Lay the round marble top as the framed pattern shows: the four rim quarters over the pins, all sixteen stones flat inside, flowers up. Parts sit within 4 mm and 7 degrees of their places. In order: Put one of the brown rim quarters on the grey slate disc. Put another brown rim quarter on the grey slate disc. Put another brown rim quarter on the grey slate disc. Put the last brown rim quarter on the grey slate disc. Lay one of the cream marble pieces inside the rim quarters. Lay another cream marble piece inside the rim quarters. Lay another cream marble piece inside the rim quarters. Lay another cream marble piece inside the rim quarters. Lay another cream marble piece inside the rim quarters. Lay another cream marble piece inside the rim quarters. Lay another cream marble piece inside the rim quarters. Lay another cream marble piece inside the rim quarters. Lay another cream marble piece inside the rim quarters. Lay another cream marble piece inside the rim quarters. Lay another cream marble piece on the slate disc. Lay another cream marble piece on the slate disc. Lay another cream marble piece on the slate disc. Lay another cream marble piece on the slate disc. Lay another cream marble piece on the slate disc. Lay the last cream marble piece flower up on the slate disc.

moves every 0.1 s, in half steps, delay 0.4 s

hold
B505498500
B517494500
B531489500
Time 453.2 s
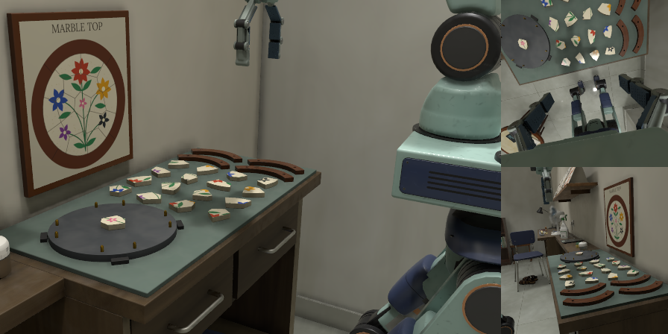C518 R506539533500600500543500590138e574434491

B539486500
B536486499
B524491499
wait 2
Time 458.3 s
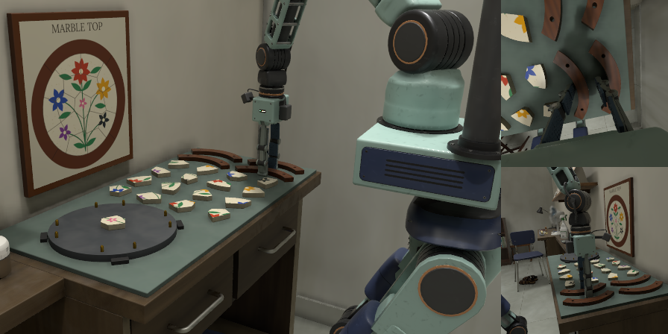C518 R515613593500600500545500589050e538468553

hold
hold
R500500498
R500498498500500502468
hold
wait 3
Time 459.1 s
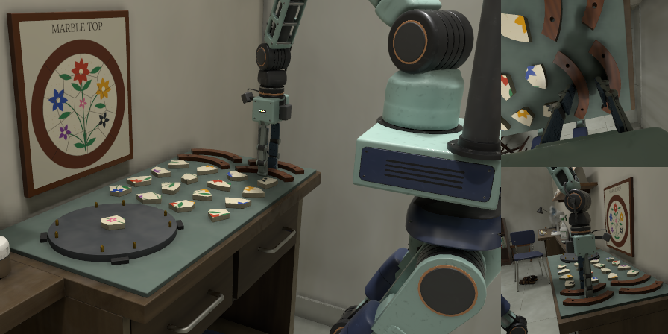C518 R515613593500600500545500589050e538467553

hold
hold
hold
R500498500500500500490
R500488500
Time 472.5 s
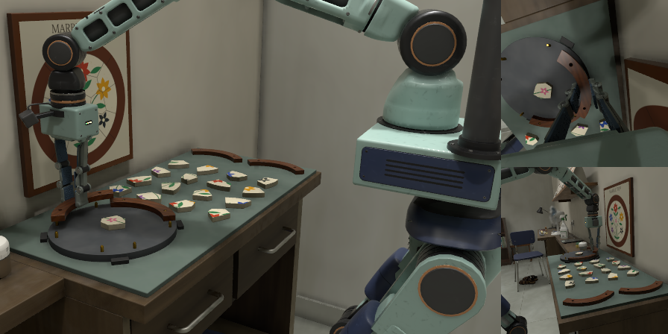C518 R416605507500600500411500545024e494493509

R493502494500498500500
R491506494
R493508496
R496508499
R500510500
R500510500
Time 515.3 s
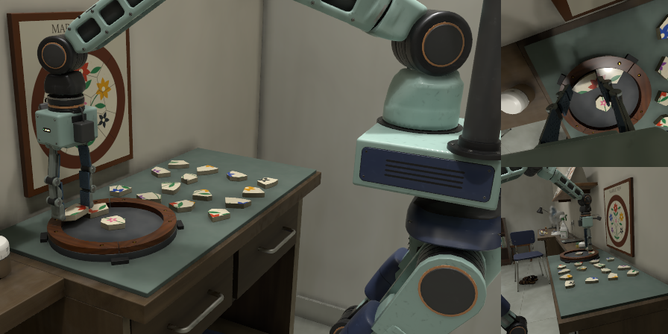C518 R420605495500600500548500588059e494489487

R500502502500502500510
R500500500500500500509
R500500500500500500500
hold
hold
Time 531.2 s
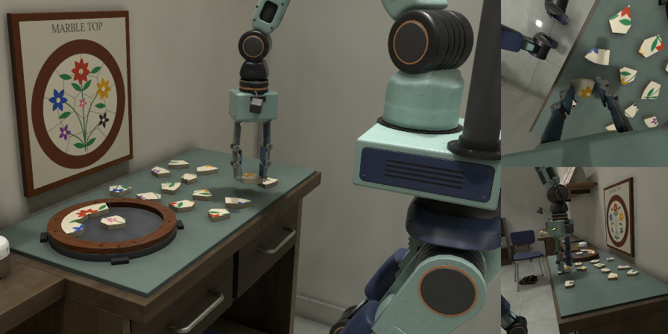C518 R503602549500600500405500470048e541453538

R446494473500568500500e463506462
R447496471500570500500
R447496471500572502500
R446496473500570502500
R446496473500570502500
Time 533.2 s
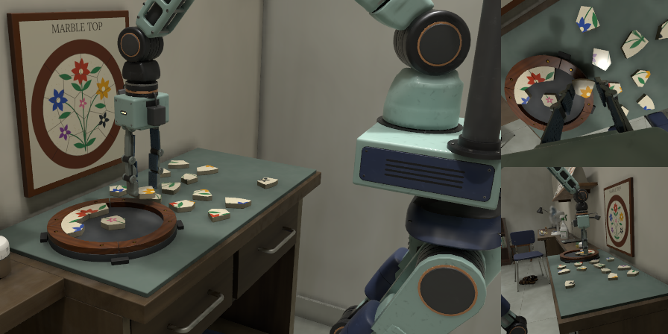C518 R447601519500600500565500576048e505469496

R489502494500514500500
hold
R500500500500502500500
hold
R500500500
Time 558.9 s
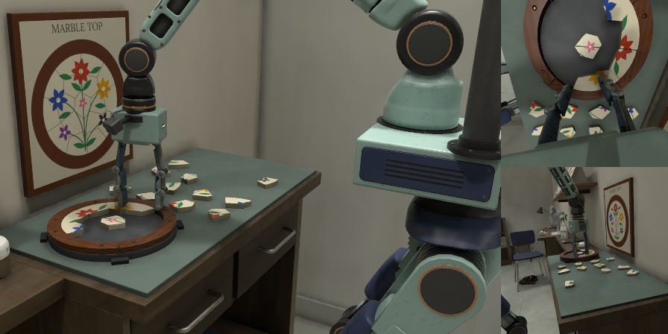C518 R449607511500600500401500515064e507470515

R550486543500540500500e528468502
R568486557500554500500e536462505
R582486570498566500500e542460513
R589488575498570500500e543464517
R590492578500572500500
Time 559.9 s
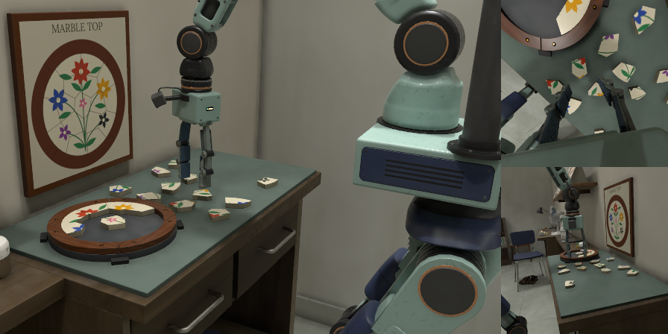C518 R476600535499600500440499580064e521457519

R585514572498568498500
R579516565500562498500
R565514554502550500500
R550512543500540500500
R533510529500526498500
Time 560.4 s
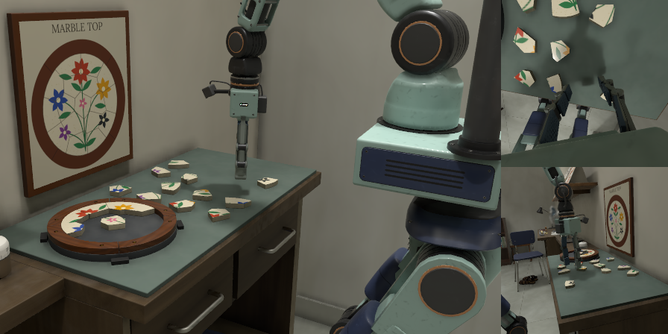C518 R501602556499600500505500600064e531453527

R517506516500514498500
R507502506
hold
hold
hold
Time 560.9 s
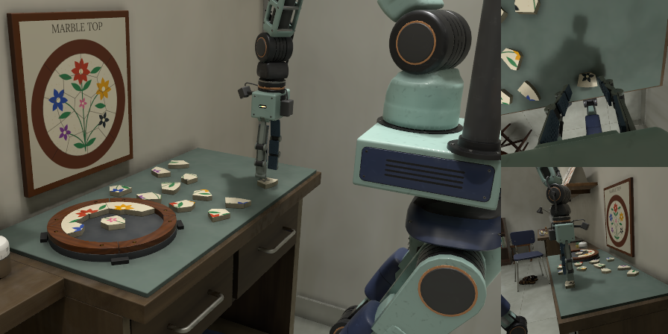C518 R514605568500600500542500591064e535455536

R500514498
R500526498
R500528498
R500520500
R500512500
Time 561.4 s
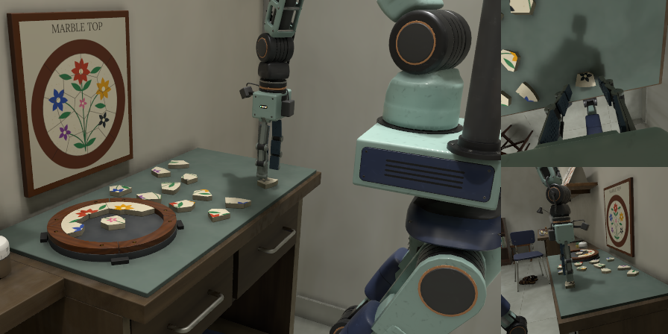C518 R515606568500600500543500590064e535456537

R500506500
R500504500
hold
hold
R500500500500498500482
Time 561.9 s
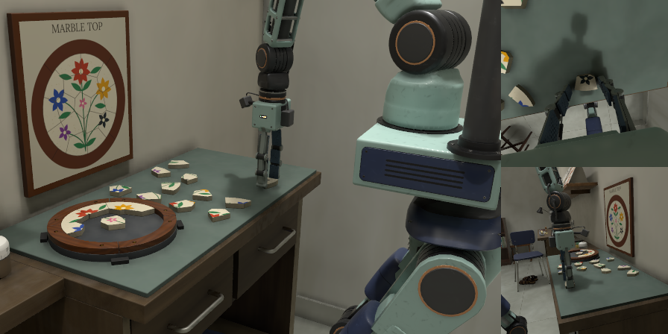C518 R515611568500600500543500590064e533459539

hold
hold
hold
hold
hold
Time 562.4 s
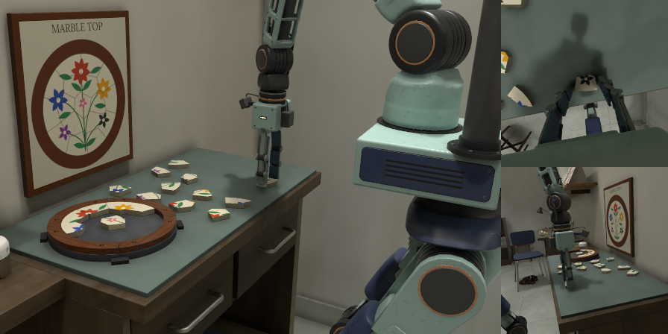C518 R515611568500600500542500591058e533459540

R500498500500500500494
R500488500
R500476500
R500466500
R500464500
R500472500
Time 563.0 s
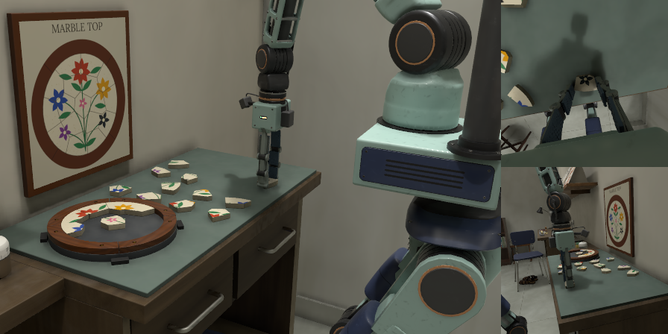C518 R515611568500600500542500591050e533459540

R500484498500500500500
R500494500
hold
hold
R487496485500494500500
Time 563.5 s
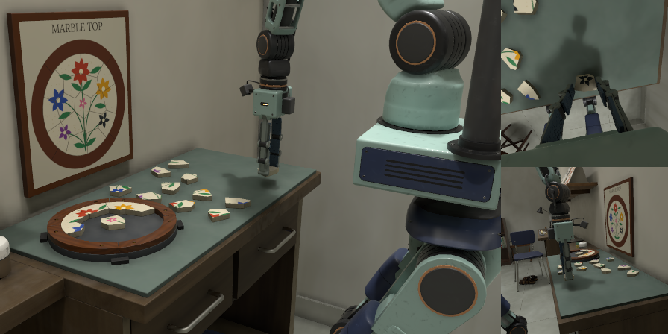C518 R515603567500600500542500591050e536453534

R470492467500484500500
R454490448500474500500
R440490433500468500500
R428490422500462500500
R420490414500458500500
R418492410500456500500
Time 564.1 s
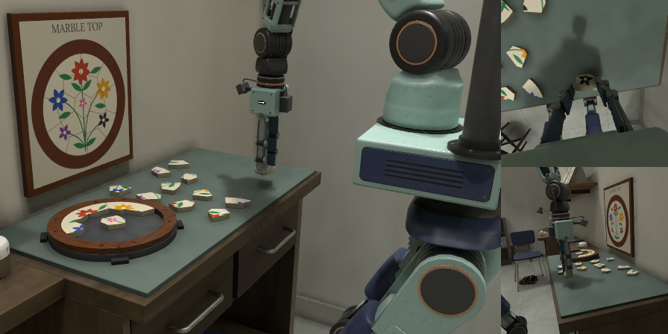C518 R512602564500600500537500593050e535453532

R420496410500456500500
R420500412500456502500
R420502410498456502500e464514456
R418504410498456502500e460518455
R420508410500456500500e461524461
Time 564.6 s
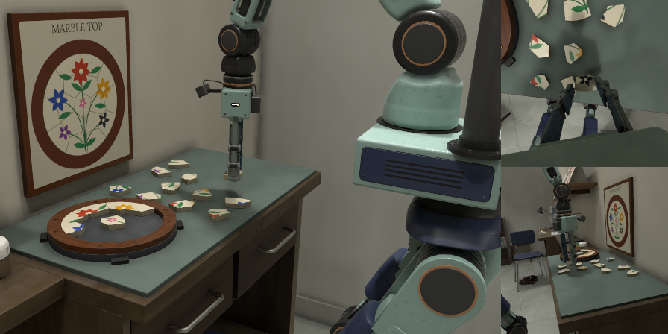C518 R493599543500600501502499600050e528452519

R425510419500458500500
R430510424500462502500
R443510437500470502500
R457510450500476502500
R472506468500484502500
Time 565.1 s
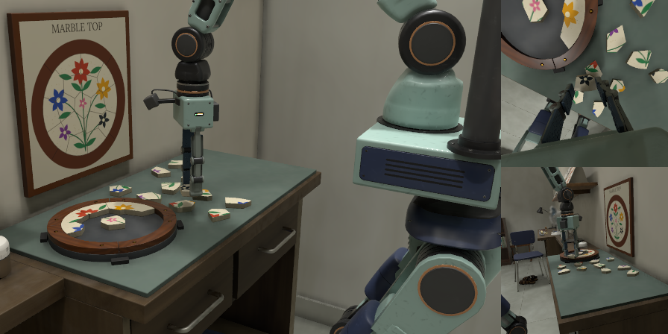C518 R470601516500600500457500590050e516458505

R483504482500492502500
R493502494
hold
hold
hold
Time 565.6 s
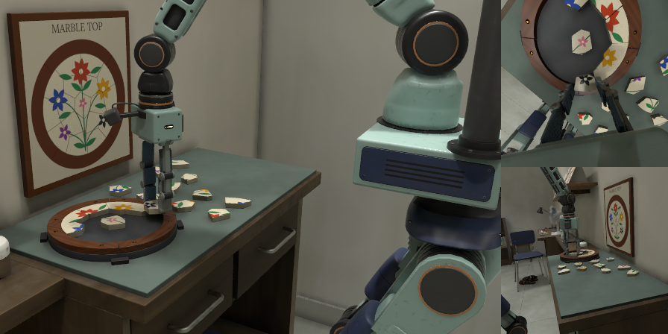C518 R457603503500600500437500578050e510462501

R500500500
R500504502500498500500
R500508502
R502510500
R502510500
R504510503
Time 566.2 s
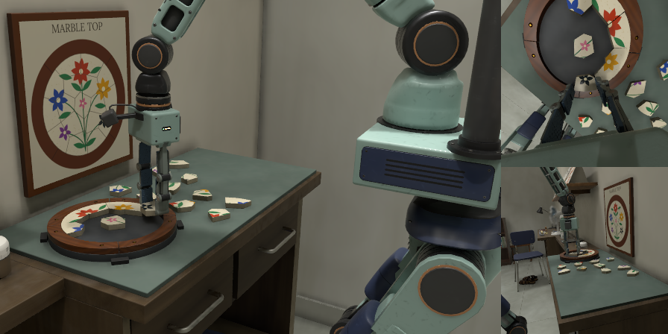C518 R457604502499600500437499578050e510463501

R503508505500498500500
hold
R500500500500500500510
R500500500500500498509
hold
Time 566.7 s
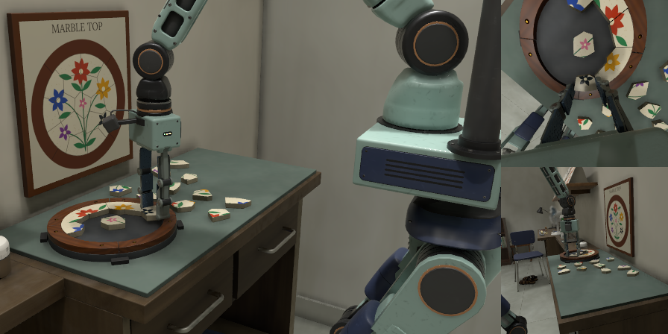C518 R457606503499600500436500577050e509464501

R500500500500500500500
hold
hold
R500492500
R499484504500502500500
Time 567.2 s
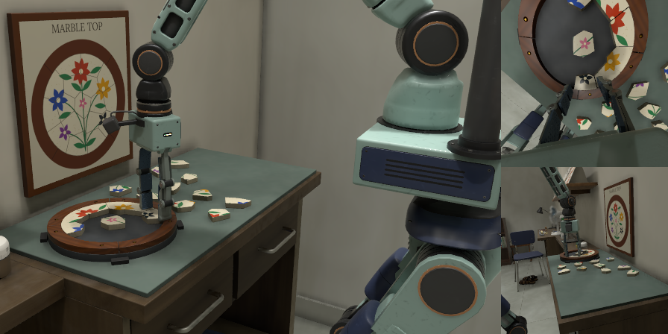C518 R457607503500600500436500577059e509465502

R500484522500512500500
R501488547500524500505
R499488573500536500500
R499484596500548500500
R499486616500558500500
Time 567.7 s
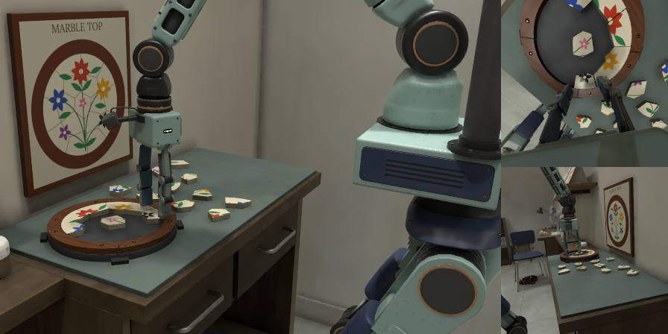C518 R457604504500600500437500578059e510463502

R497488626500562500500
R498492632500566500500
R498494632500566500500
R498498632500566502500
R498504630500564502500
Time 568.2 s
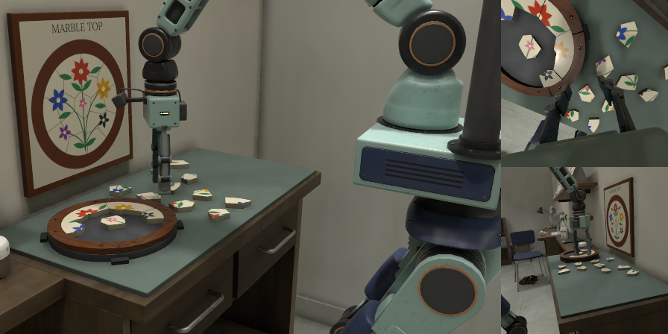C518 R457601532500600500481500598064e512464512

R500508633502566500500
R498510628502564500500
R498512622502560500500
R499514614502556500500
R498516591502546502500
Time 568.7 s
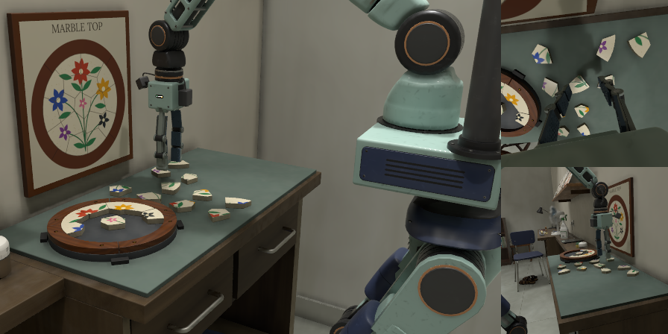C518 R456600564500600500536500593064e510471524

R498512569502534502500
R499508545502522500500
R499506526502514500500
R500504510
hold
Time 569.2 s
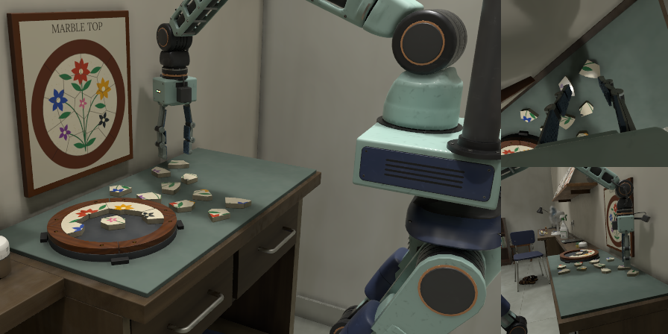C518 R455604593500600500577500563064e507487538

R500500500
hold
R498502500
R500514500
R500526502500498500500
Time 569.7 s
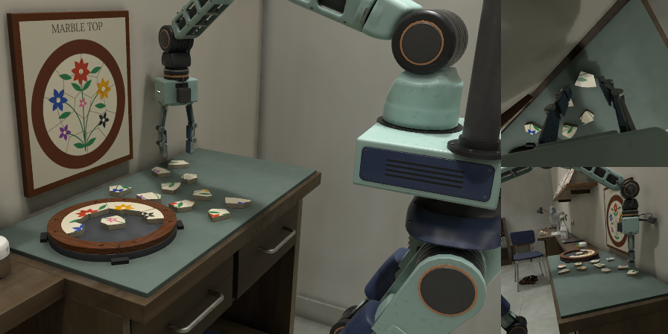C518 R455605598500600501583500556064e507493541

R500530502
R500524500
R500514500
R500506500
hold
hold
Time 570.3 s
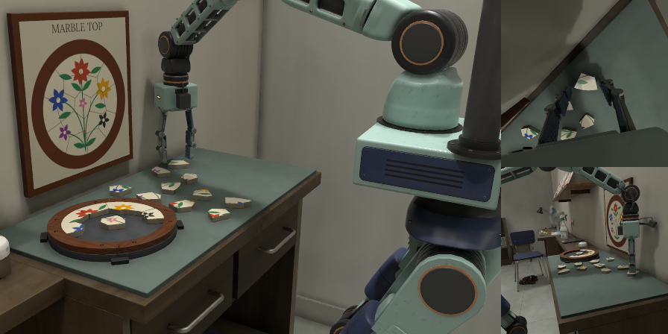C518 R455610599500600501582499557064e507496542

R498500500
R498500500500500500482
R500500500
hold
hold
hold
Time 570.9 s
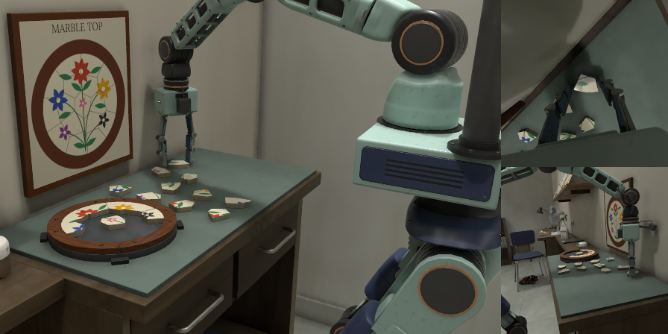C518 R455612598500600501582500557064e506497542

hold
R500494500500500500494
R500482500
R500470500
R500464500
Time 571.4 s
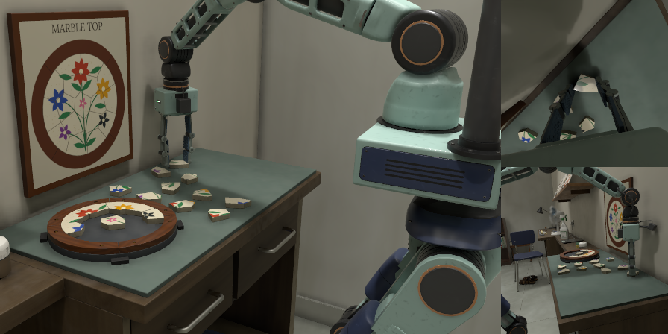C518 R455612598500600501582499557051e506497542

R500470500
R500478500
R502490500
R502496500
hold
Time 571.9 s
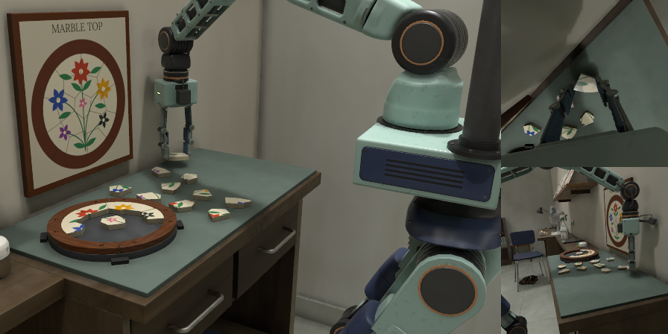C518 R455605599500600501582500557051e507493541

hold
hold
R500496478500492500500e495484483
R499492453500484500500e494466468
R499490424500476500500e497450456
R501490404500470500500
